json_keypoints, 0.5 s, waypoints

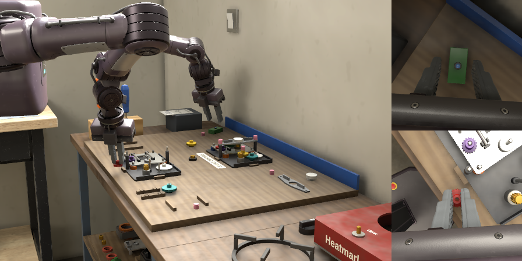R 318 35 66, 11 32 -94, 94 -34 0, 10. L 708 447 75, 33 27 -91, 64 -77 0, 40. Base. Camera 222 -1383 487, 21 95 -24, 98 -22 -1
{"right": {"points": [304.4, -4.1, 178.6, 303.9, 39.7, 65.8, 332.1, 29.5, 65.8]}, "left": {"points": [668.7, 415.0, 183.7, 726.8, 424.0, 75.0, 688.8, 469.9, 74.8]}, "base": [0.0, 0.0, 0.000]}

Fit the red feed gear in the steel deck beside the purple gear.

{"right": {"points": [334.5, 56.9, 215.3, 339.0, 98.8, 102.5, 357.8, 92.1, 102.5]}, "left": {"points": [668.4, 415.5, 183.6, 726.6, 424.5, 74.9, 688.5, 470.4, 74.6]}}
